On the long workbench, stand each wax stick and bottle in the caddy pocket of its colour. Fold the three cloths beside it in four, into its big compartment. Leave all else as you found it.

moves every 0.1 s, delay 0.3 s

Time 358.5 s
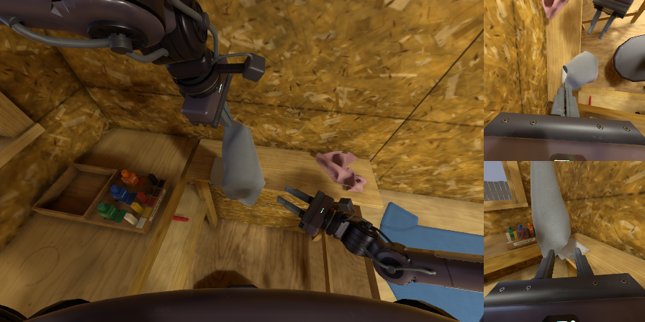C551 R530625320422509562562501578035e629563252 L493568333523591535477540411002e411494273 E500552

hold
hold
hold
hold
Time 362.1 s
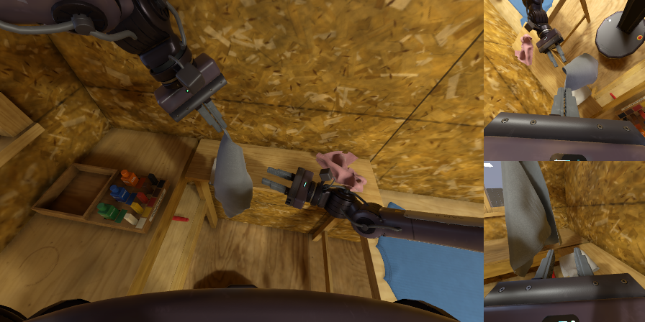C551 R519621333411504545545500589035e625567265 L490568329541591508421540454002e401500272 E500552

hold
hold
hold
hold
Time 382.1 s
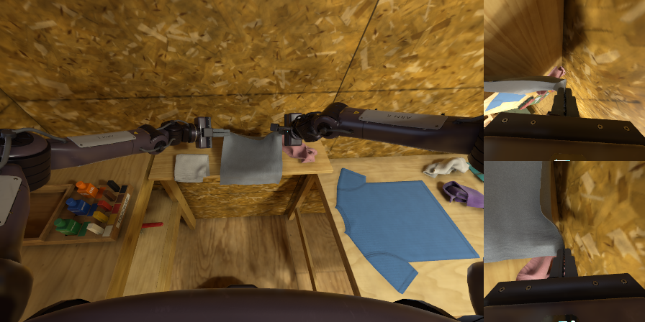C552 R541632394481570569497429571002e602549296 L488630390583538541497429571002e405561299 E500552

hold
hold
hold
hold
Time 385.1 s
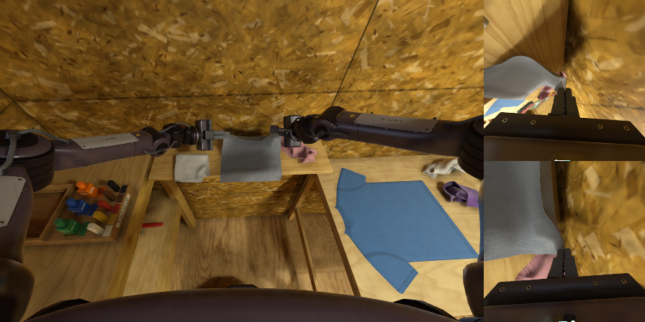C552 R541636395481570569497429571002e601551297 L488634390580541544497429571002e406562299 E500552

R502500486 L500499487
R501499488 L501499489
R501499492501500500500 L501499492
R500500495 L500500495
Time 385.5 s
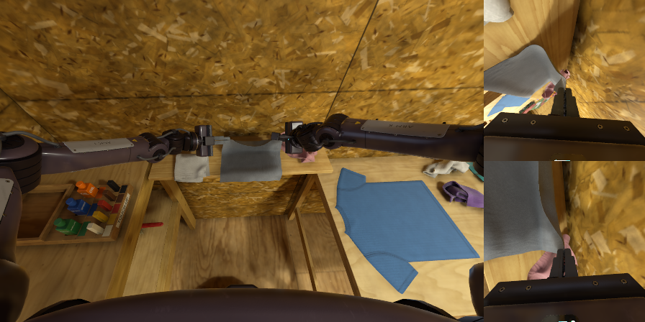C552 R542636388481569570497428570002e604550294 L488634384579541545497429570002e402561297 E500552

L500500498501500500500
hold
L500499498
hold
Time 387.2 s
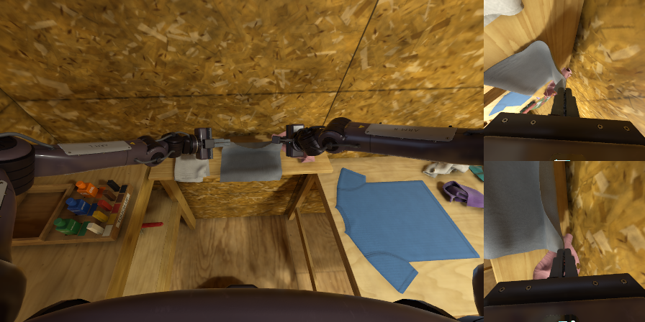C552 R542636386481568570497428569002e606550293 L488634381580540545497428569002e400560296 E500552

R499504485501500500500 L498505487501499501500
R499505483501501500500 L498505486501499501500
R498506482501501500500 L497506485
R498507483 L497507485501500501500
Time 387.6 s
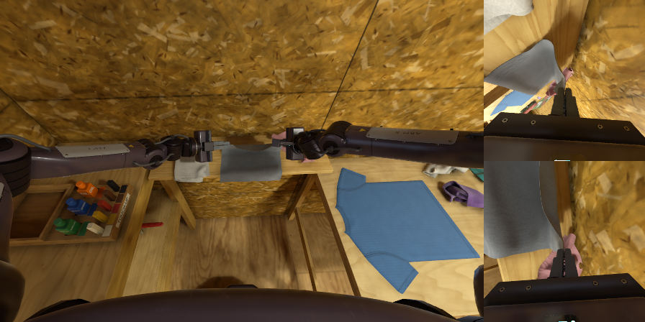C552 R542637382481569570497428569002e607550291 L488636378579541545498428569002e399560295 E500552

R498507484502500500500 L497508485
R498507484503501500500e502504499 L498508486502501500500
R498508483e499504500 L498508485503501500500
R498509484502501500500e500508499 L497509485503501500500
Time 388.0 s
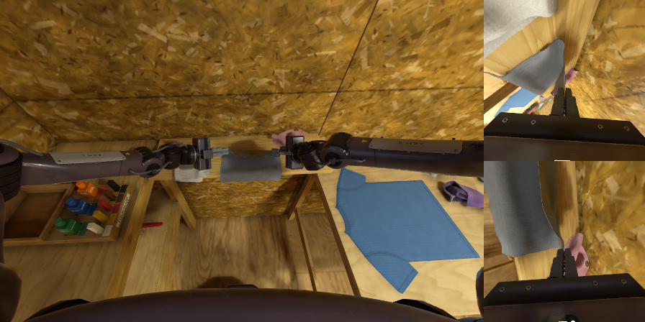C552 R541640375482568571498427568002e610552290 L487639372578541547498427568002e396561293 E500552

R498509484503501501500e504513495 L497509486503501500500
R499508485504500500500e504515494 L498509487503501500500
R499508486504500500500e503513495 L499508487503501500500
R499508487504501500500e502515495 L499507488504501500500
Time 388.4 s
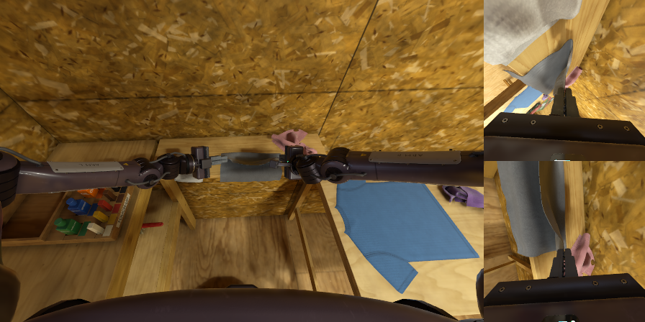C552 R540645369483565574499425566002e611555288 L486643366579540547499425566002e394563291 E500552

R499507487504501500500e501514496 L498508489504501499500
R499506489504500500500e500510498 L498507491504501499500
R499505491504500500500e499508499 L498506492504501500500
R500504493e499510498 L499504494
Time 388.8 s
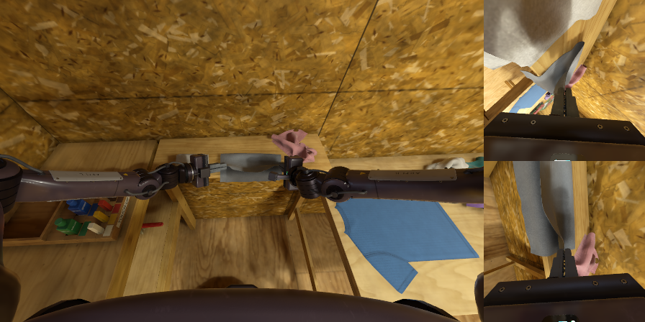C552 R539649363484561577499421562002e613561285 L485647361579538548500422562002e393566289 E500552

R500502495502500500500e500509497 L500502496501500500500
L500501497501500500500
R500500498
hold
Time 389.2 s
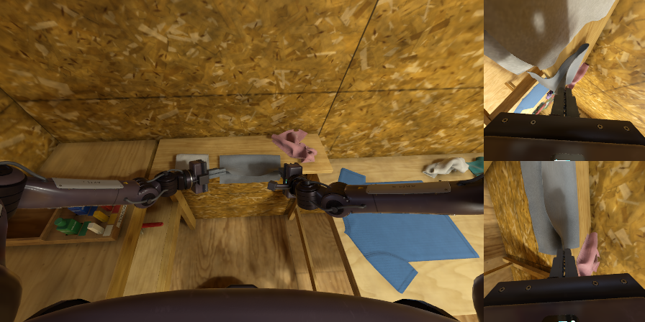C551 R539651359484557580500419558002e613565284 L484650358580535548500419558002e393568288 E500552

hold
hold
hold
hold
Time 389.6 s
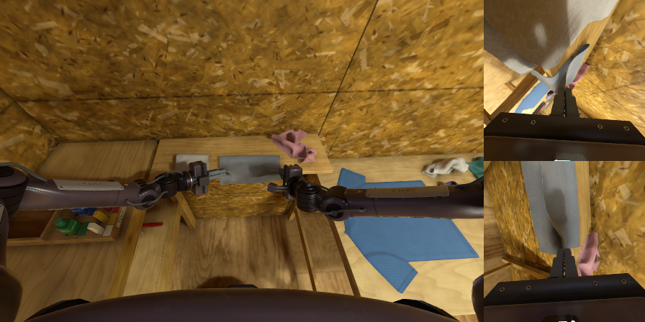C551 R539652358484557581499418557002e613567283 L484651358580534549500418558002e393569288 E500552

hold
hold
hold
R500497501 L500496500
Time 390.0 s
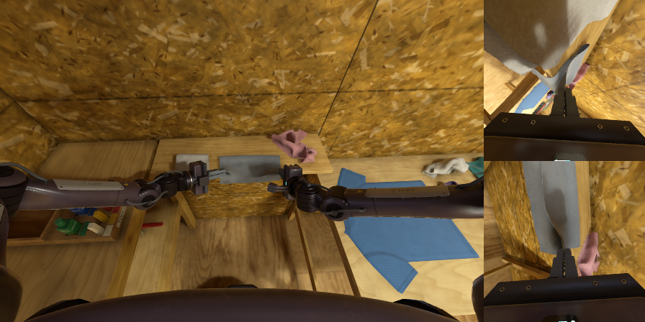C552 R539652358484557581499418557002e613566283 L484651358580534549500418558002e393569288 E500552

R500494503499500500500 L500493501499499500500
R500489506497499500500 L500489504497499500500
R500485509496498500500 L500485506496499500500
R500481512495498500500 L501480508495499500500
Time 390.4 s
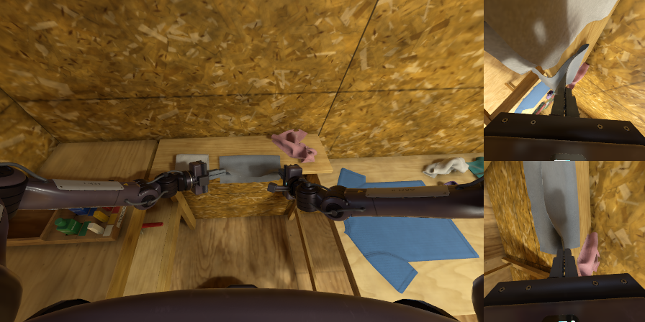C552 R539651359484557581499418557002e613566283 L484650358580534549500418558002e393569288 E500552

R500479514494498500500 L500478509494498500500
R499479515494499500500 L499479512495498499500
R499481517495499500500 L500481514496499499500
R499483519497499500500 L500482516497500499500e506489508
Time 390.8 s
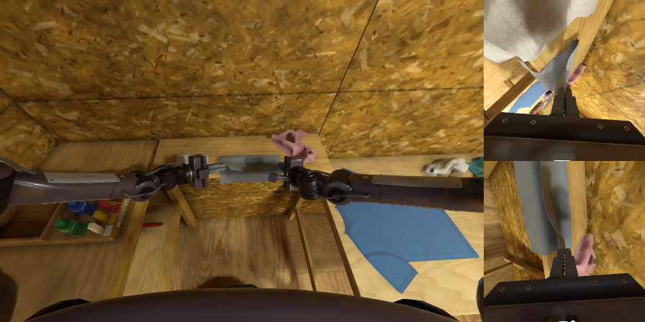C551 R539645363482561577498421562002e615563282 L484644361579537548499422562002e392564288 E500552

R499484520498500500500 L499484518497501499500e508492509
R500485520498500499500 L499486519e507494508
R499486520498500499500e489494513 L499486519498501499500
R499487520498500500500e488493513 L499487518
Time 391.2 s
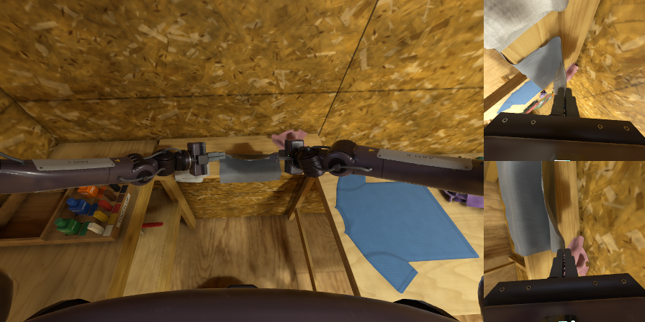C551 R539637371481567572497426568002e614559285 L484635368579539547497426568002e392559289 E500552

R499488519 L499488518499501499500
R499492517 L500492516
R499493517500500500500 L499493516
R499494517 L499495515
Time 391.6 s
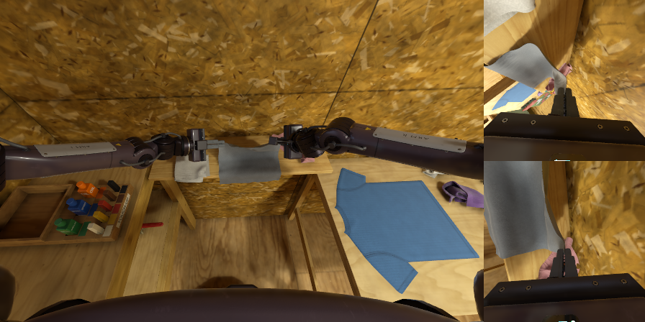C552 R538631381481569570497429570002e610556289 L484630376580540544497429570002e395556292 E500552

R500495516 L499495515
R499495516 L499495515
R499495516 L499495515500500500500
R499495515 L499495514
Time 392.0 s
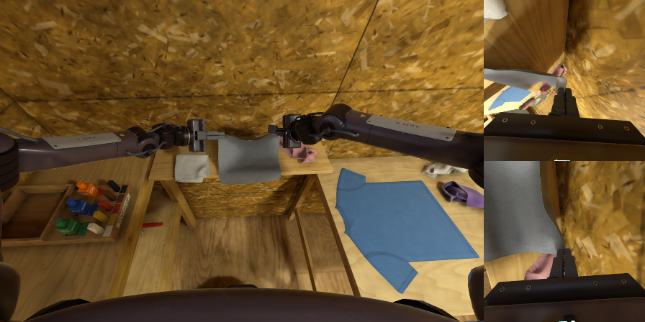C552 R538628389481570569497429570002e606555293 L483627384581540543497429571002e398557295 E500552

R499497513 L499496513500500499500
R500501509 L500501509
R500505504 L500506504
R501508499 L501508499
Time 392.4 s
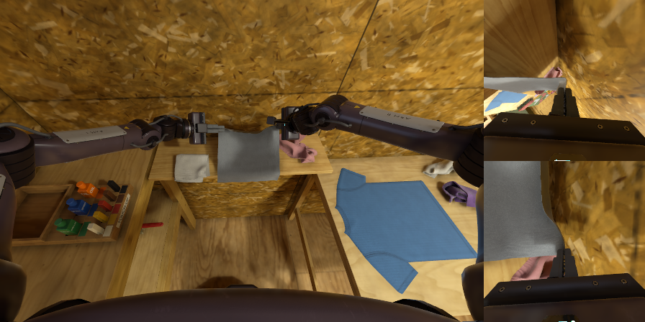C552 R538627397481570569497429570002e602555296 L483625391581540543497429571002e402558298 E500552

R501509495e495503503 L500508495
R501507490e498501501 L500506491
R500503486 L500504487
R502502482 L501502484500500501500
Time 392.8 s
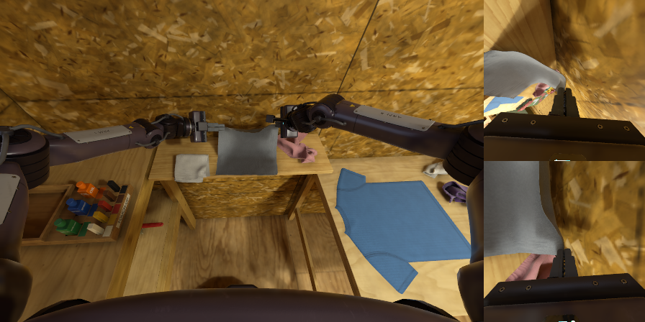C552 R538629400481570569497429570002e600556297 L483628394582539543497429571002e405560299 E500552

R502501481 L502501483
R502501481 L501500483500499501500
R501502481 L501501483
R501504481 L500503483501500501500
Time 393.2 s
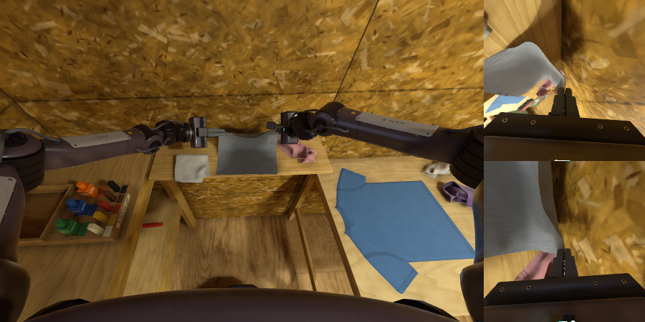C552 R538631394481569569497429570002e603557295 L483630390581539543497429571002e403560297 E500552

R500505482501500500500 L501505483
R500505484 L500504485501499500500
R500504487501500500500 L500504487
R500502491 L500503491
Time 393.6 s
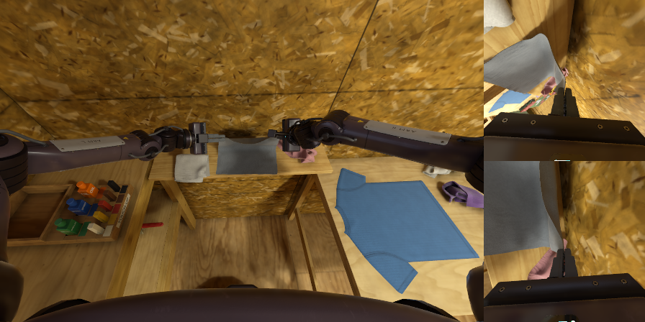C552 R538633387481569569497429570002e607557292 L483631383580540544497429570002e399559295 E500552

R500501494 L501501494
L500500497500500501500
hold
hold
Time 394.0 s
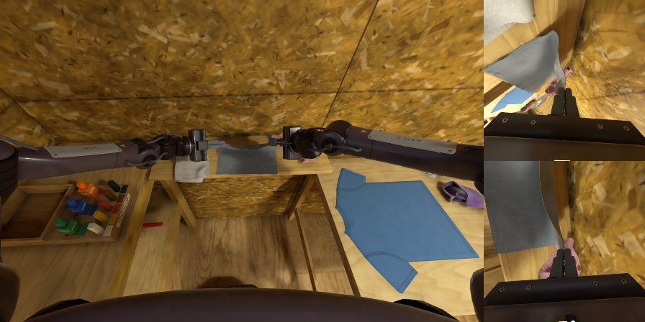C552 R538635382481568570497428569002e609558289 L484633378580540545496428570002e396559293 E500552

R500499498
hold
hold
hold
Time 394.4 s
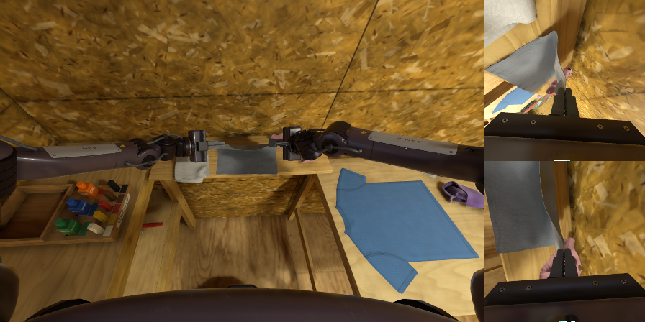C552 R538635381481569570497428569002e610558289 L483634377580541545497428570002e396559293 E500552

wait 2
R500500498 L500500498
R500501496501500500500 L500501496
R499503493502500500500 L499503494
R497504491503501500500e500501501 L498505493500499501500
R496506489503501500500 L497506492
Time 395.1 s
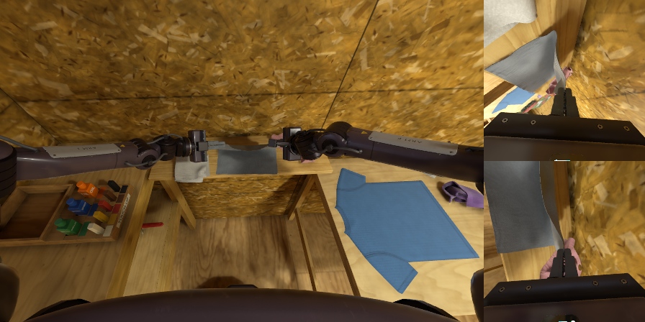C552 R538635381481569570497428569002e610558289 L484634377580541545497428570002e396559293 E500552

R496506488504500500500 L496507491500499502500
R496508487504500500500 L496509491
R496509487504501500500 L496509491499499502500
R496510488505501500500 L496510491499499502500
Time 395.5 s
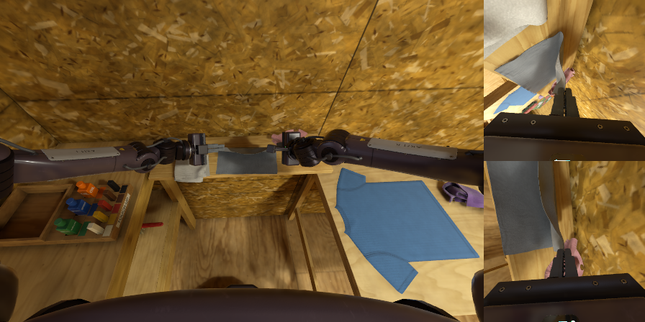C552 R537637378482566573498426567002e610559288 L483636375579541546497429570002e395559292 E500552

R496511488505501500500 L496510491500499502500
R496511488504501500500 L497510491499499502500
R496512489504500500500 L497510492
R497512490505500501500 L497511493500499501500
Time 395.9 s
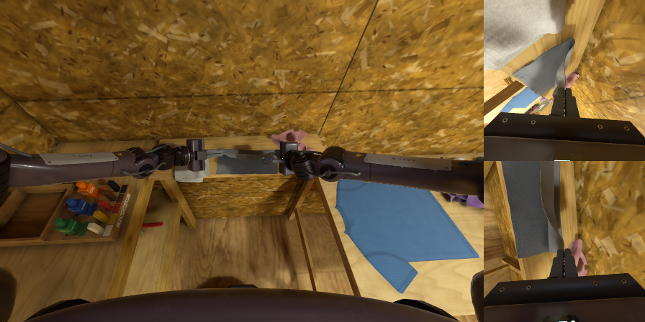C552 R536641373483561577498421562002e611562287 L481640371577544546498429571002e394560291 E500552

R498513490505501501500 L498511493500499502500
R500512491505501500500 L499510493499499502500
R500512492504501500500 L500509494499499502500
R500511494504501500500 L501508495
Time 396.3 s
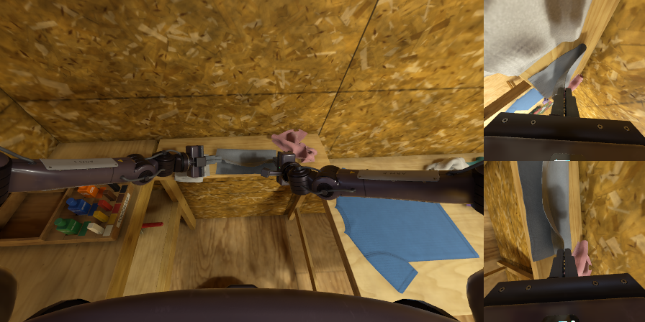C552 R534647368483556581499418557002e610566287 L480645368575546547499430571002e393561290 E500552

R501509495 L501507496500500501500
R500505496502500500500e497507500 L500504497
R500503497e499507498 L500502497
Re499507498
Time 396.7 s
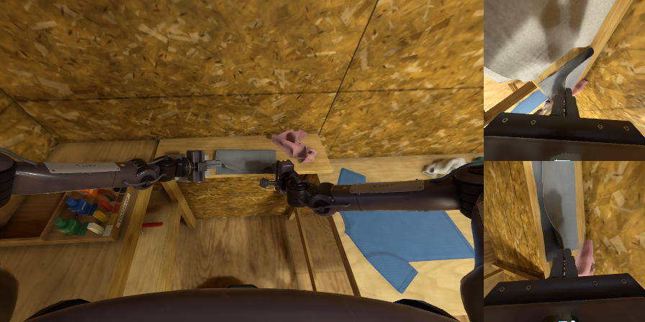C552 R534653365484551585500414551002e607570289 L479650366573549547500430572002e394563290 E500552

hold
hold
hold
R501499498 L500499497
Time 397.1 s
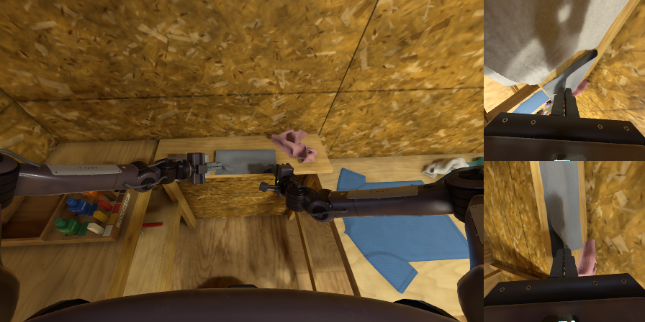C552 R534654364484550585500413550002e607573288 L479652365573549547500430572002e394563290 E500552

R501499497 L500499495
R501498497 L500499494
R501498497 L500499494
L500499495
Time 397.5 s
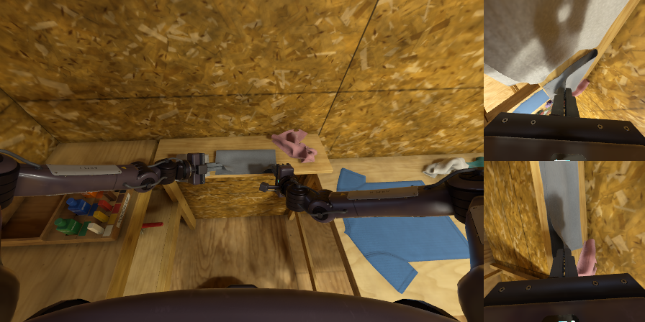C552 R534654364484550585500414550002e607573288 L479652365573549547500430572002e394563290 E500552

hold
R500499499 L500499499
hold
R500499499501500500510 L500499499500500500512
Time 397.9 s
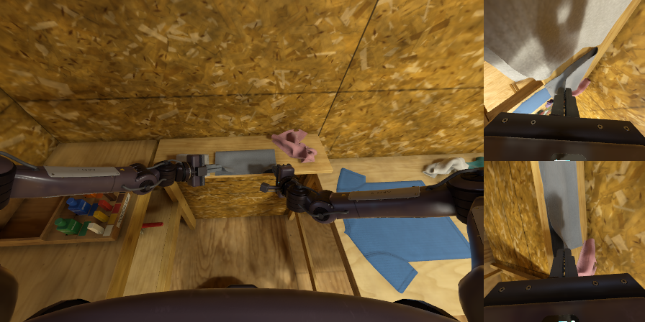C551 R534654364484550585500413550002e607573287 L479652363573549547500430572002e393563290 E500552

hold
hold
hold
hold
hold
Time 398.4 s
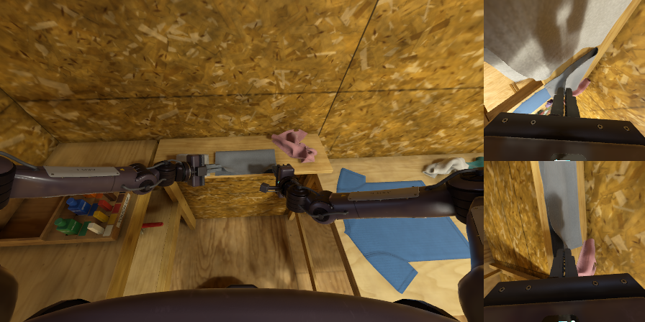C552 R534654364484549586500413550002e607573287 L479652363573549547500430572010e393563289 E500552

hold
R501498497
R501497495 L499498498
R501496492 L497496496
R502495489 L496496495
R503495487500499500500 L494495495
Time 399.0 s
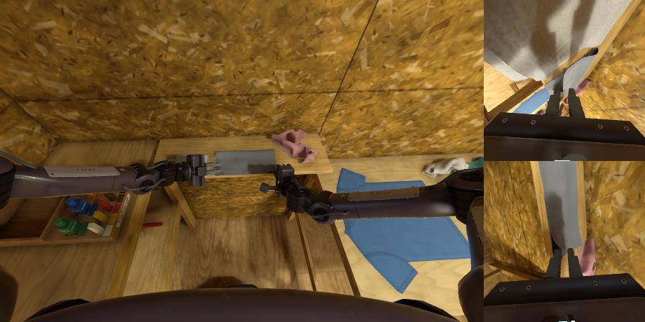C552 R534654363484549586500413550012e607573287 L479652363573549547500431572014e393563289 E500552

R504495486500497500500e510501489 L492493494
R505496487500494499500e513499486 L491491493
R506499489501491499536e512495488 L491489491500500500516
R506501493501487498500e512495487 L490485489
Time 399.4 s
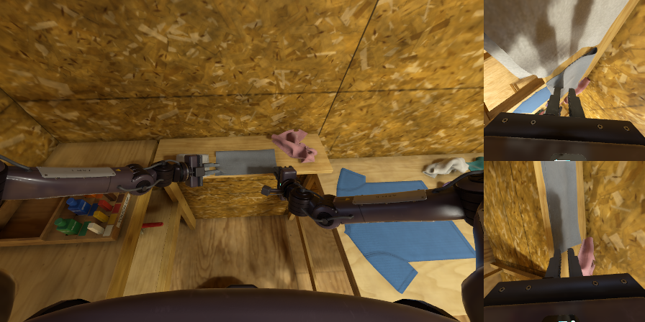C552 R535652359484549586500413550012e610572286 L477650362573549547500430572014e391562288 E500552

R507504496501484498500e513495485 L489482487
R508506497501483498500e511494488 L490479487e486492480
R508506498501482498500 L491478487
R508505499501483498500e506495493 L492479488
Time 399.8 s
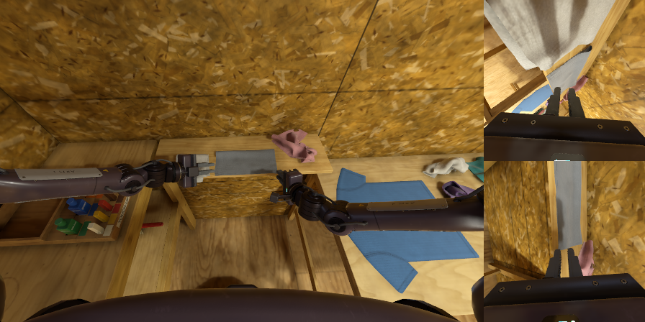C551 R537652355473549583491413548012e615570279 L473645358573549547500431572016e386558283 E500552

R507505498501484498500e505498493 L494481489
R506505498500486498500e503498496 L496485491
R505503498500489499500 L497488493
R504502499501493499500 L498492495
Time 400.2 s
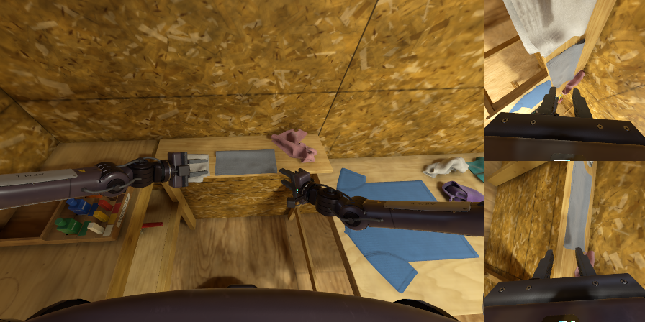C551 R541654355454549574476413543047e620568274 L469636353573549548500430572030e380554274 E500552

R502501499500495499500 L498495497
L499497498
hold
hold
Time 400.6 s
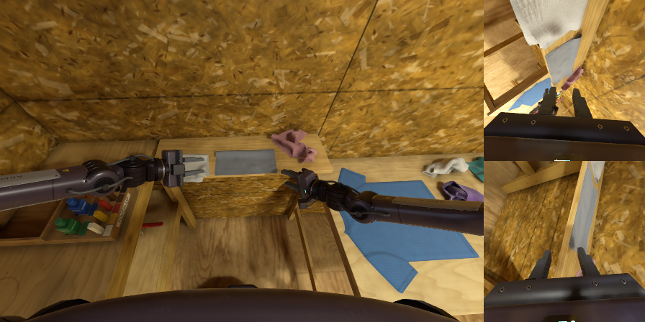C551 R543656355443550565467413537048e621567273 L467631351573549548500430572030e377552269 E500552

R499500499501500500506
R497501501
R494502504
R492503506
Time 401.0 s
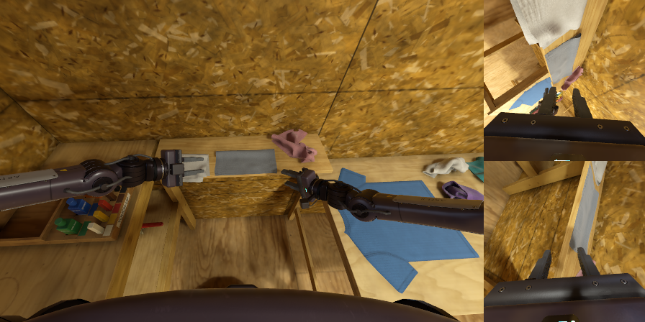C551 R543656355442550564466413537048e621566273 L467630350573549547500430572030e377552269 E500552

R489505508
R487506510
R487506511
R488506510
